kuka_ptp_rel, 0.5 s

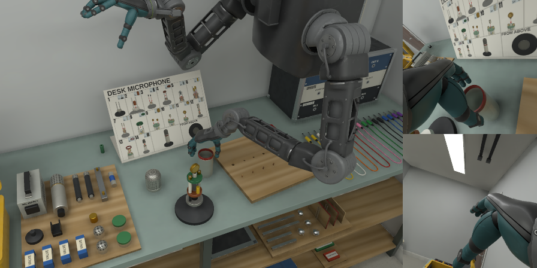R joints 36 15 -29 128 -6 -67 44, 583 -62 629, 76 30 -57, 61 -7 79, 96, tips 15 -12 123, 21 106 124, 4 106 125, -13 107 122. L joints 5 27 -67 114 -5 -59 35, 282 -39 108, 1 -1 -100, -76 64 -1, 75, tips 15 -2 125, 21 -91 125, 4 -92 126, -12 -92 122. Torso joints 602. Base. Camera 734 885 1009, -33 -71 -62, -91 41 2

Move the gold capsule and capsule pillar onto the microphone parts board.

L: PTP_REL {A1 0.20, A2 0.24, A3 0.46, A4 3.26, A5 0.83, A6 -3.07, A7 -0.70}
L: GRIP(75.0)
L: SET_index({index_x 0.0, index_y -1.5, index_z 0.5})
L: SET_ring({ring_x 0.0, ring_y 1.6, ring_z 0.0})
